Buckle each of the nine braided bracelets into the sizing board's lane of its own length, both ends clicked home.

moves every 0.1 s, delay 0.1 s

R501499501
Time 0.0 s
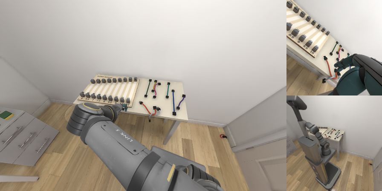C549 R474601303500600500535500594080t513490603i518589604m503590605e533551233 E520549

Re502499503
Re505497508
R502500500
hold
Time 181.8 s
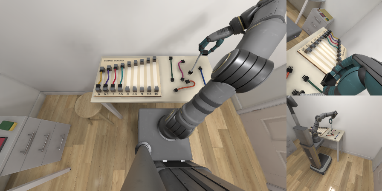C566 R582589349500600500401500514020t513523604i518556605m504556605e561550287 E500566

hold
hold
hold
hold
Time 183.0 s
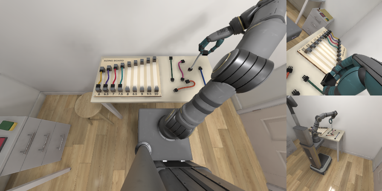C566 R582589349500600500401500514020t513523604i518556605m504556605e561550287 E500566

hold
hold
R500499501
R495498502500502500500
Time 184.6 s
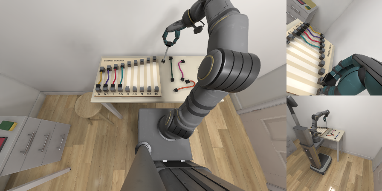C566 R536591367500600499407500536020t513523604i518556605m504556605e549546284 E500566

R442532505501515500500
R446529501501515500500
R453524498501515500500
R465516498501512501500
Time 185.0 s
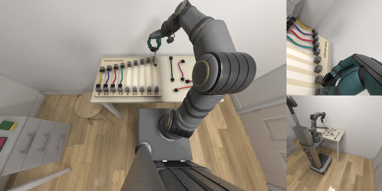C566 R516602369500600500414500551020t513523604i518556605m504556605e544545282 E500566

R477510498500508501500
R488504499500504501500
R494501499
R495500497
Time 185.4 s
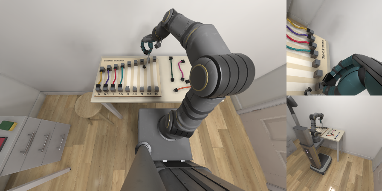C566 R508605368499600500419500559020t513523604i518556605m504556605e542544280 E500566

R492501492500498500500
R483503484500495500500
R473505475500491500500
R465510467500487500500
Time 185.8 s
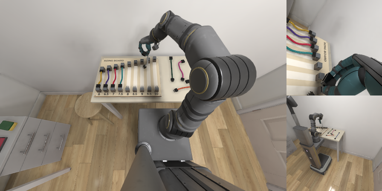C566 R504606365499600500418500557020t513523604i518556605m504556605e541544278 E500566

R461517463500484500500
R461524462500481500500
R462530464500479501500
R466536466500478501500
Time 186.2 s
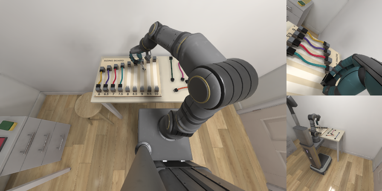C566 R491612353500600500408500540020t513523604i518556605m504556605e540543274 E500566

R470542469500478501500
R474547471500478500500
R478549474500480500500
R483547479500483500500
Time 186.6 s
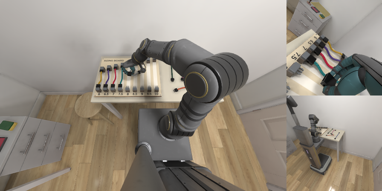C566 R480627342499600500401499515020t513523604i518556605m504556605e539544278 E500566

R489542484500488501500
R494531489500492501500
R497521493500495501500
R499510497
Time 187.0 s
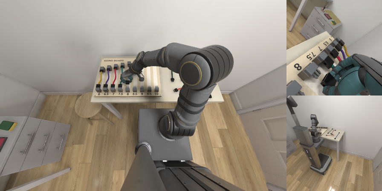C566 R476640337499600500400499500020t513523604i518556605m504556605e538547287 E500566

hold
R501501500
Rt501518495i500487496m500492497
hold
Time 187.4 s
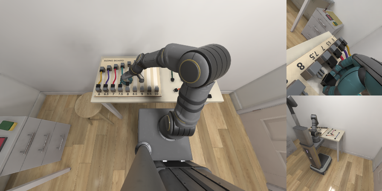C566 R476642336498600500400498499020t513523604i518556605m504556605e538548289 E500566

R501499500t501521493i499486495
R501499497499500500500t502526490i499484494m500491496
R501500494m500490496
R501500490
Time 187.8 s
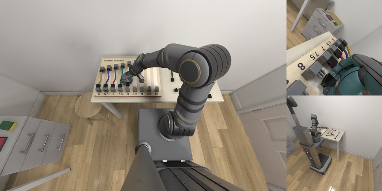C566 R476642335498600500400498499020t512523605i518555605m504556605e538548289 E500566

R501500488t503526490
R502499487499501500500
R503499487499502500500
R503499488500504500500
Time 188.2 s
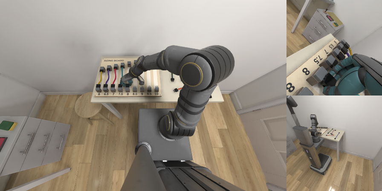C566 R476642332498600499400498500020t512523604i519556605m503556605e538547286 E500566

R504500487500504500500
R504500486500504500500t506524491i498483494
R504500486499503500500
R504500488t510524491i499482493m501487495
